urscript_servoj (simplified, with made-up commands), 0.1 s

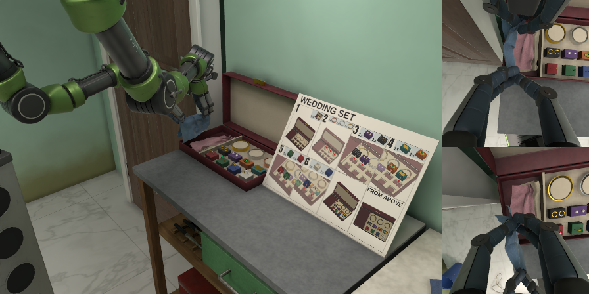R joints -14 29 65 27 -61 116, 702 -47 930, 22 -10 -97, -40 -92 0, 0, tips 0 -7 146, 12 5 147, -12 6 148. L joints -16 12 87 44 -76 70, 605 -10 937, 49 -19 -85, -37 -93 0, 0, tips 0 2 145, 12 -2 146, -12 -9 147. Torso joints 734. Camera -424 -798 1514, 75 46 -47, 51 -86 -4
right: servoj([-0.2366, 0.5030, 1.1285, 0.4759, -1.0628, 2.0161])
right: rq_move(255)
right: set_thumb([0.000, -0.007, 0.146])
right: set_index([0.012, 0.005, 0.147])
right: set_middle([-0.012, 0.006, 0.148])
left: servoj([-0.2721, 0.2013, 1.5156, 0.7722, -1.3340, 1.2235])
left: rq_move(255)
left: set_thumb([0.000, 0.002, 0.145])
left: set_index([0.012, -0.002, 0.146])
left: set_middle([-0.012, -0.009, 0.147])
set_torso([0.734])

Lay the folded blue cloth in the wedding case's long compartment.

right: servoj([-0.2249, 0.5562, 1.0313, 0.4824, -1.0068, 1.9655])
right: set_thumb([0.000, 0.002, 0.143])
right: set_index([0.012, -0.001, 0.145])
right: set_middle([-0.012, -0.003, 0.145])
left: servoj([-0.2693, 0.2449, 1.4393, 0.7897, -1.2886, 1.1731])
left: set_thumb([0.000, -0.012, 0.138])
left: set_index([0.012, 0.009, 0.141])
left: set_middle([-0.012, 0.003, 0.142])
